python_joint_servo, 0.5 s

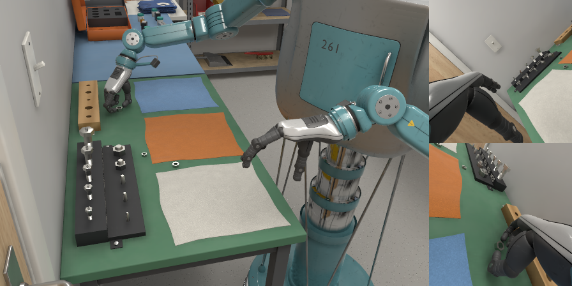R joints -21 47 37 70 84 -58 -59, 280 -637 819, 0 0 -100, 99 12 0, 16, tips 17 25 106, 17 68 108, 6 43 74. L joints 23 27 -47 131 12 -61 24, 407 10 983, 32 -27 -91, -69 59 -42, 96, tips 15 12 123, 21 -106 124, 4 -106 125. Torso joints 364. Base. Camera 971 323 1430, -66 -54 -53, -65 76 4
right.servo_j([-0.365, 0.815, 0.647, 1.217, 1.475, -1.009, -1.035])
right.gripper.move(0.016)
right.move_thumb(0.017, 0.025, 0.106)
right.move_index(0.017, 0.068, 0.108)
right.move_middle(0.006, 0.043, 0.074)
left.servo_j([0.394, 0.465, -0.818, 2.284, 0.216, -1.065, 0.413])
left.gripper.move(0.096)
left.move_thumb(0.015, 0.012, 0.123)
left.move_index(0.021, -0.106, 0.124)
left.move_middle(0.004, -0.106, 0.125)
torso.move(0.364)
base.move(0.000, 0.000, 0.000)

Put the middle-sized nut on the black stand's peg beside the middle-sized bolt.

right.servo_j([-0.350, 0.810, 0.636, 1.197, 1.475, -1.002, -1.053])
right.move_thumb(0.018, 0.025, 0.106)
right.move_middle(0.006, 0.044, 0.073)
left.servo_j([0.395, 0.464, -0.819, 2.283, 0.216, -1.066, 0.412])
